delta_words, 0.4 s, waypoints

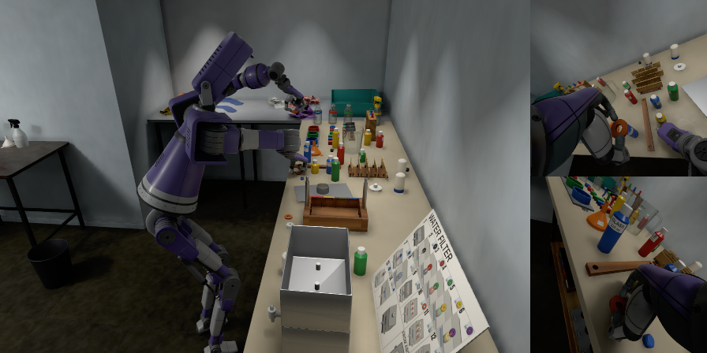R 138 820 1738, 0 100 0, 86 0 51, 16, tips 17 24 107, 17 68 108, 6 44 66, -10 41 58. L 123 511 1806, -10 99 -3, -96 -10 -27, 17, tips 16 -25 107, 17 -68 108, 6 -45 64, -10 -42 57. Base. Camera 818, -2 43 90, 100 4 0

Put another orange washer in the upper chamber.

R up 16 near 1 tipaway 0 close 15t500502498i501496499m500501498r500500500 L left 15 near 6 cw 19 close 15t500498498i501505498m500500500r500500500 B500500500
